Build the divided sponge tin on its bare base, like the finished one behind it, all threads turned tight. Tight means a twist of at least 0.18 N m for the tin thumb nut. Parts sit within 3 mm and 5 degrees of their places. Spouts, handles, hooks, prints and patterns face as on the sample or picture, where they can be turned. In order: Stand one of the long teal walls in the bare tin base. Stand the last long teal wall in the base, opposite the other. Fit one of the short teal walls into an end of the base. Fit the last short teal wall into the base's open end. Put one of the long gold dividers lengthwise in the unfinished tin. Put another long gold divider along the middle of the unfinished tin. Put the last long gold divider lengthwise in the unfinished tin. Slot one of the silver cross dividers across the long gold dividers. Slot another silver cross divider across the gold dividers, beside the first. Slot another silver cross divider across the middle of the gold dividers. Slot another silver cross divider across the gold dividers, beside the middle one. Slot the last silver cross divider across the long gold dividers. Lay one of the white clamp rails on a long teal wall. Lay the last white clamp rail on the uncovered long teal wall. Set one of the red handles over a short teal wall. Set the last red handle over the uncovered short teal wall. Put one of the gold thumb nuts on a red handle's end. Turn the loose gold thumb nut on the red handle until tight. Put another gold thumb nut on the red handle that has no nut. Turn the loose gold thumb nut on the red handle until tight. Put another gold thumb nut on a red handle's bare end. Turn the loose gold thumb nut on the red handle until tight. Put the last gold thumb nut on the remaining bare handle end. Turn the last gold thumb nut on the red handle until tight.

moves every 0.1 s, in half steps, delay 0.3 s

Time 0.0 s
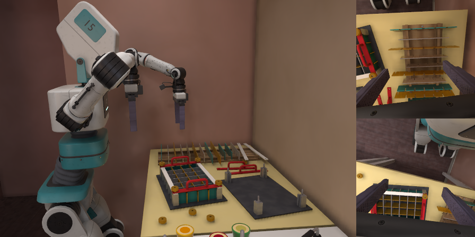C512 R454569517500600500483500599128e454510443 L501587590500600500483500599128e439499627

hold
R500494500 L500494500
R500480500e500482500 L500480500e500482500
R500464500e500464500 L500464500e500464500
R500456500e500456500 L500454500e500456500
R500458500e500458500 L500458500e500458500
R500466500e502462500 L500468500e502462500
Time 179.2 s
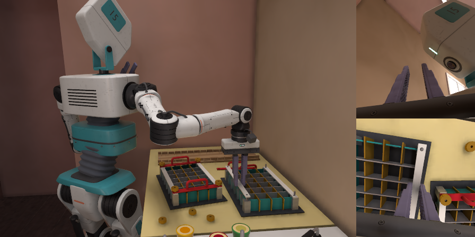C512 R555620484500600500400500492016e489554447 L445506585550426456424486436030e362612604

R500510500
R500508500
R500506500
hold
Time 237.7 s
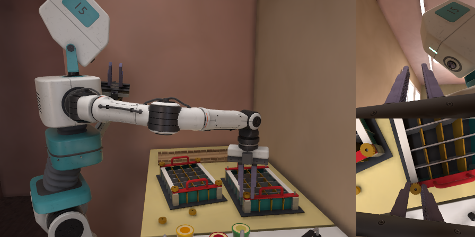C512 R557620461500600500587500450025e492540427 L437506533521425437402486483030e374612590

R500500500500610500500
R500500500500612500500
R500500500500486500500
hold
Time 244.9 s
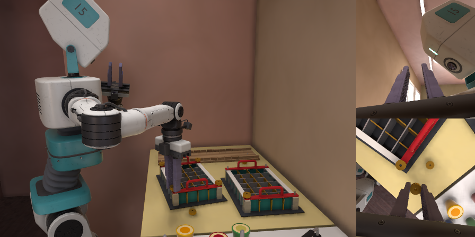C512 R498609464499600500570501429025e464539398 L437506533521425437402486483030e375613590

R568496577502478498500
R570498577502478498500
R570500577500478498500
R570500577500478498500
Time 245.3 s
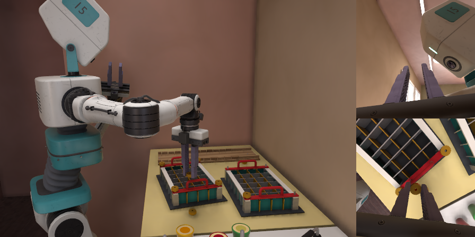C512 R513606481499600500582501442025e482537414 L437506533521425437402486483030e374612590

R570502577500476498500e546492585
R570504575500476498500
R570504575501478496500
R570508575501478496500
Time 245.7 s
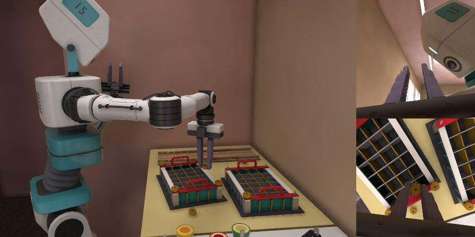C512 R528607499498600499591501458025e495537432 L437506533521425437402486483030e374612590

R570510575500478498500
R565518570500478498500
R557528561500478498500
R539532539501480496500
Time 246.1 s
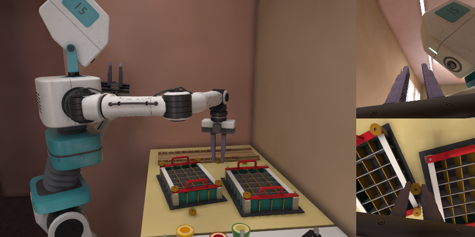C512 R543608515499600499596501474025e501537454 L437506533521425437402486483030e374612590

R521532518501482496500
R511522504
hold
hold
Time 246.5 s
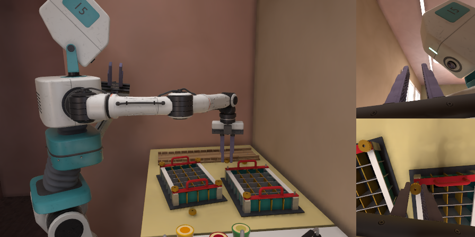C512 R552614525500600499599500489025e502541470 L437506533521425437402486483030e374612590

hold
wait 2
R498502500
R498504500502500502500
R500506500
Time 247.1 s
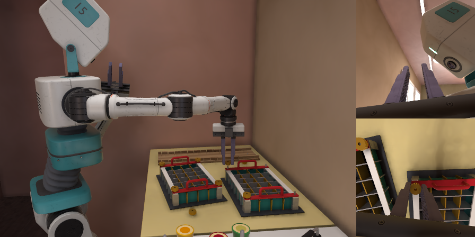C512 R552615525500600500599500490025e502541470 L437506533521426437402486483030e374612590

R500508500
R500510500
R500510500
R500510500
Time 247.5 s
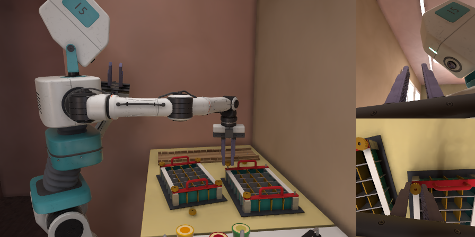C512 R552617525499600500599501490025e502542470 L437506533521426437402486483030e374612590

R500510500
hold
hold
hold
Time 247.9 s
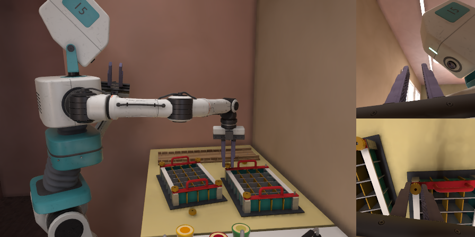C512 R552619525499600500599501490025e502543470 L437506533521426437402486483030e374612590

R500502498500540500500
R500502498500582500500
R500502500500598500500
R500502500500600500500
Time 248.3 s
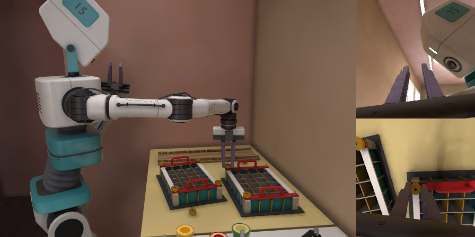C512 R552619525499600500598501478025e502543470 L436506533521425437402486483030e374612590

R500502500500600500500
R500502498500598500500
R500502498500598500500
R500502500500600500500
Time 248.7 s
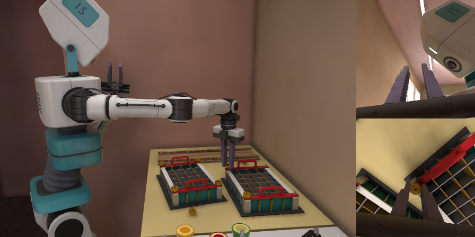C512 R552619525500600501557501418025e502543470 L436506533521425437402486483030e374612590

R500502500500600500500e502492502
R500502500500600500500
R500502500500600500500
R500502498500598500500
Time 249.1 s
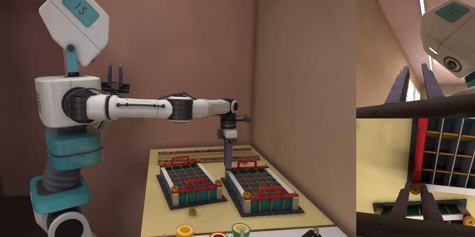C512 R552619525500600501486501401025e502543470 L436506533521425437402486483030e374612590

R500502500500598500500
R500502500500600500500
R500502500500600500500
R500502500500600500500
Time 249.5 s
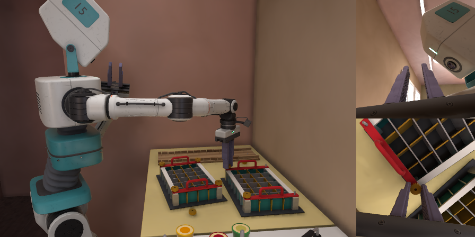C512 R552619525500600500422501437025e502542470 L436506533521425437402486483030e374612590

R500502498500600500500
R500502498502592500510
R500502500500554500500
R500502500500508500500
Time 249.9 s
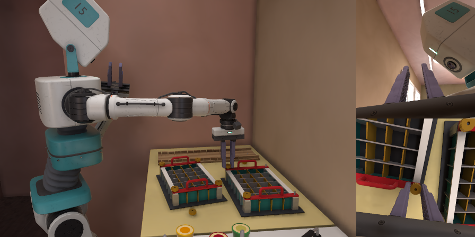C512 R552619525501600500400501508025e502542470 L436506533521425437402486483030e374612590

R500500500500456500500
R500498500500414500500
R500498500500398500500
R500500500500396500500
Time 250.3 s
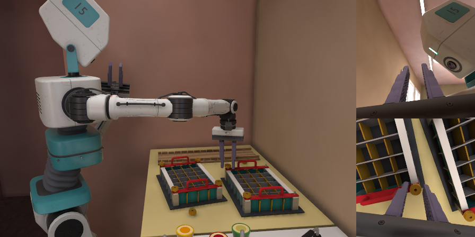C512 R552619525500600500402500517035e502542470 L437506533521425437402486483030e374612590

R500500500500394500500
R500500500500394500500
R500500500500396500500
R500500502500396500500
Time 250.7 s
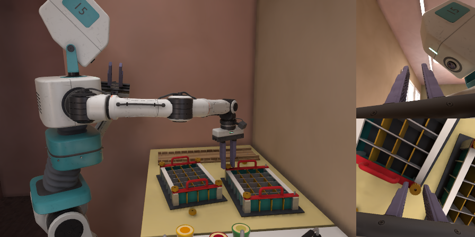C512 R552619525500600500418500443035e502543470 L437506533521426437402486483030e374612590

R500500502502396500500
R500500500502396500500
R502500498500396500500
R500500500500394500500
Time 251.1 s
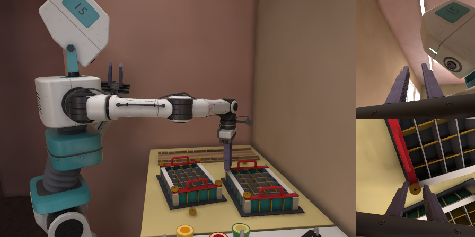C512 R552619525500600501483501402035e502543469 L437506533521426437402486483030e374612590

R500500502500394500500
R500500500500396498500
R500500500500396498500
R500500500500396500500
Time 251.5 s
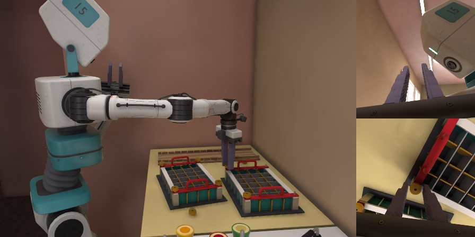C512 R552619525499600500558501419035e502544470 L437506533521425437402486483030e374612590

R500500500500396500500
R500500500500396500500
R500500498500394500500e500494500
R500500500500394500500
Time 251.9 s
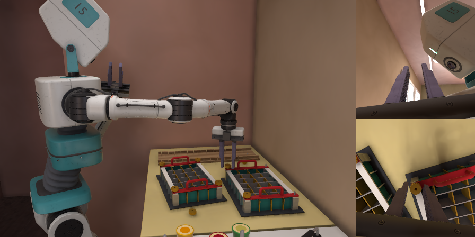C512 R552619525500600500599500484035e502544470 L437506533521425437402486483030e374612590

R500500500500396500500
R500500500500396500500
R500500500500396500500
R500500500500396500500
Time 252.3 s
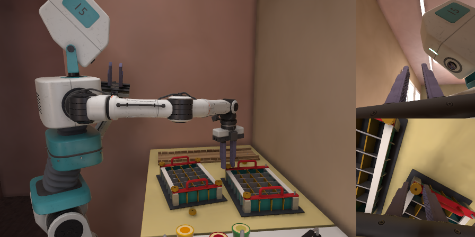C512 R552619525500600500581500559035e502543470 L437506533521425437402486483030e375613590

R500500500500396500500
R500500500500394500500
R500500500500394500500
R500500500500402500483
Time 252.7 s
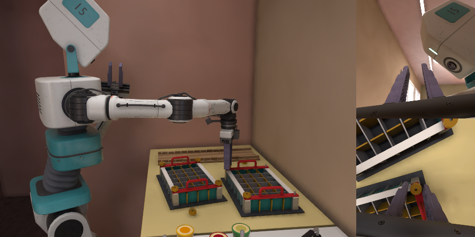C512 R552619525500600500516500599035e502543470 L437506533521426437402486483030e375613590

R500500500500436500500
R500500500500474500500
hold
hold
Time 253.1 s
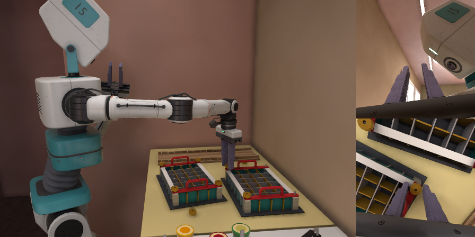C512 R552619525500600500451500587026e502544470 L437506533521426437402486483030e375613590

hold
R500500500500500498490
hold
hold
R500500500498544500500
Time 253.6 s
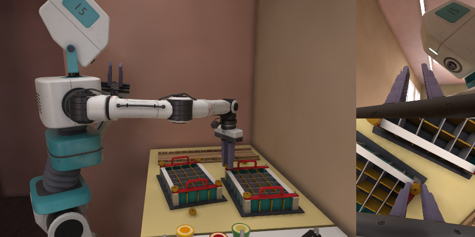C512 R552619525500600500449500586025e502544470 L437506533521425437402486483030e375613590

R500500500498588500500
R500500498500604500500
R500500498500606500500
R500500498500606500500
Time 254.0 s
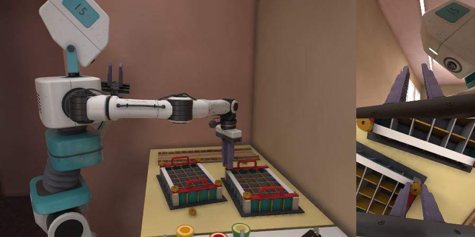C512 R552619525500600500479500598025e502544470 L437506533521426437402486483030e375613590

R500500498500606500500e502494502
R500500498500606502500
R500500498500606502500
R500500498500606502500
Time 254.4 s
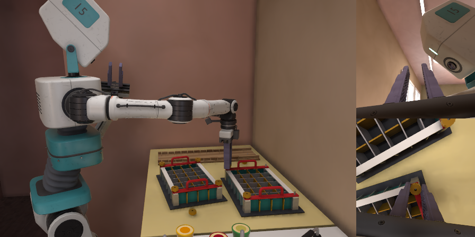C512 R552619525500600500555500584025e502543470 L437506533521426437402486483030e375612590

R500500498500604502500
R500500498500604502500
R500500498500606502500
R500500498500606502500
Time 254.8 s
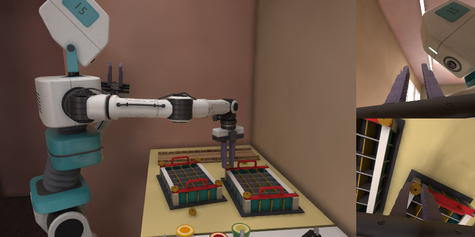C512 R552619525500600500598500520025e502543470 L437506533521425437402486483030e374612590

R500500498500606502500
R500500498502606500500
R498500498502606500500
R498500498500606502500
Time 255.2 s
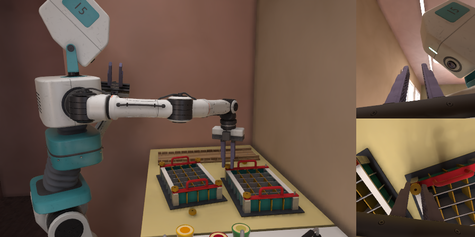C512 R552619525500600500583500444025e502543470 L436506533521425437402486483030e374612590

R500500500502606502500e500494500
R500500500502606500500
R500500500502606500500
R500500500502606500500
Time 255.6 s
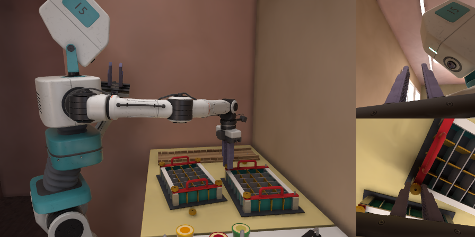C512 R552619525500600500517500402025e502543470 L436506533521425437402486483030e375613590

R500500500502604500500
R500500500502604500500
R500500500502606500500
R500500500500606500500
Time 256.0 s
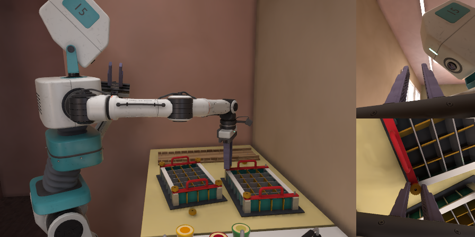C512 R552619525500600500442500419025e502543470 L437506533521425437402486483030e375613591

R500500500500606500500
R500500500500606500500
R500500500500598500510
R500500500500558500500
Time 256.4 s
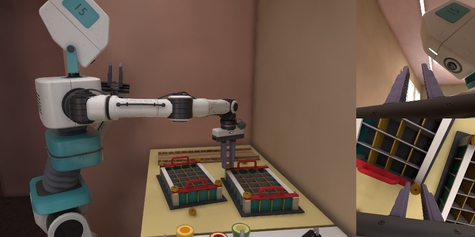C512 R552619525500600500401500485025e502543470 L437506533521426437402486483030e375613591

R500500500500510500500
R500500500500456500500
R500500500500414500500
R500500500500398500500
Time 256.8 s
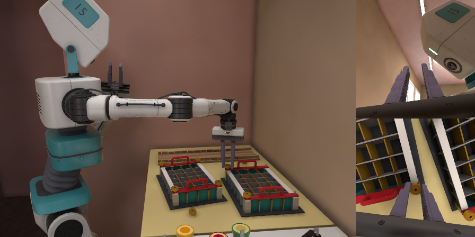C512 R552619525500600500404500528035e502543470 L437506533521425437402486483030e375613591

R500500500500396500500
R500500500500396500500
R502502500502394500500
R502502500502394500500
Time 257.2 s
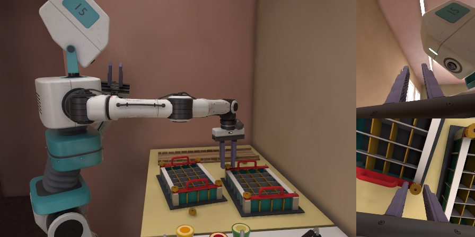C512 R552619525500600500409500459035e502543470 L437506533521425437402486483030e375613591

R500500500500396498500
R498500500500396498500e501492496
R500500500500396500500
R500498500500396500500
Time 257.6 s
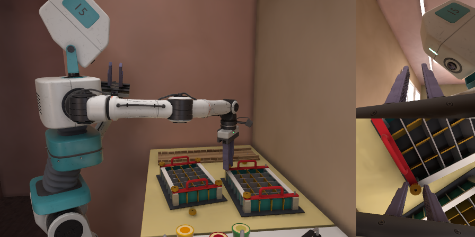C512 R552619525500600500474500403035e502543469 L437506533521426437402486483030e375613591

R500500502500394500500
R500500500500394500500
R500500500500396500500
R500500500500396500500
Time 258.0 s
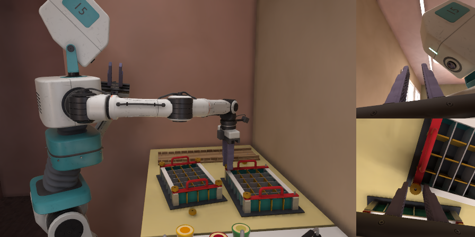C512 R552619525500600500551501414035e502543470 L437506533521426437402486483030e374612590

R500500500500396500500
R500500500500396500500
R500500500500394500500
R500500500500394500500
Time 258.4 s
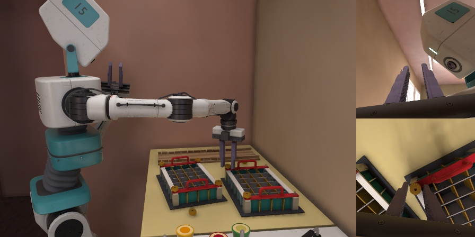C512 R552619525499600500594501466035e502543470 L437506533521425437402486483030e375612590

R500500500500396500500
R500502500500396500500
R500502500500396500500
R500500500500396500500
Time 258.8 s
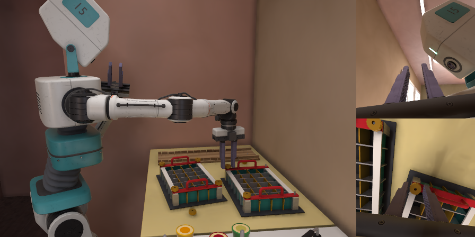C512 R552619525500600500590500543035e502543470 L437506533521425437402486483030e375612590

R500498500500396500500
R500500500500394500500
R500500500500394500500
R500500500500396500500
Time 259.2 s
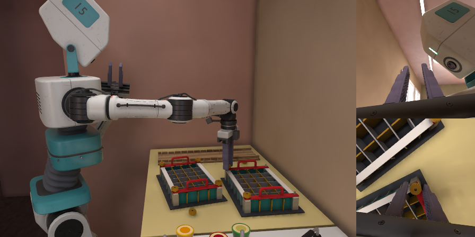C512 R552619525500600500534500594035e502544470 L437506533521426437402486483030e375612590

R500500500500402500484
R500500500500436500500
R500500500500474500500
hold
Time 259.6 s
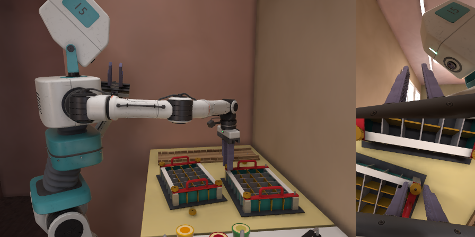C512 R552619525500600500458500591035e502544470 L437506533521426437402486483030e375612590

hold
hold
hold
R500500500500500500492
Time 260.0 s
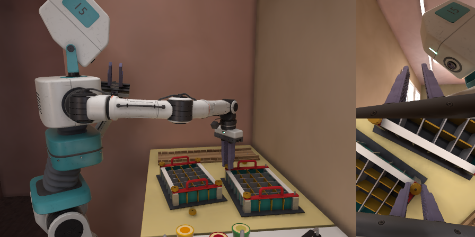C512 R552619525500600500448500585025e502544470 L437506533521426437402486483030e375612590

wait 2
R500500500500544500500
R500500500500588500500
R500500500500604500500
R500500500500606500500e500492500
R500500500500606500500
R500500500500606500500
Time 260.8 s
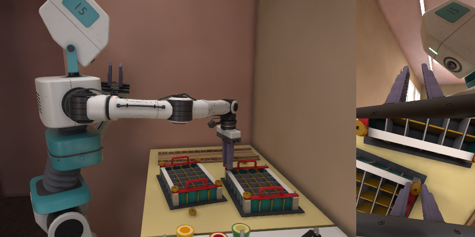C512 R552619525500600500487500599025e502544470 L437506533521425437402486483030e375612590

R500500500500606500500
R500500500500606500500
R500500500500606500500
R500500500500606500500
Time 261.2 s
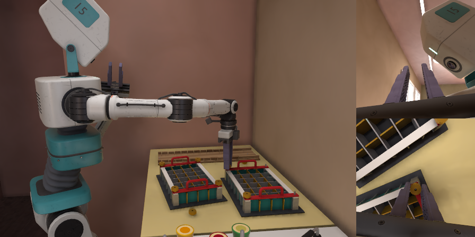C512 R552619525500600500562500578025e502543470 L437506533521426437402486483030e374612590

R500500500500606500500
R500500500500606500500
R500500500500606500500
R500500500502604500500
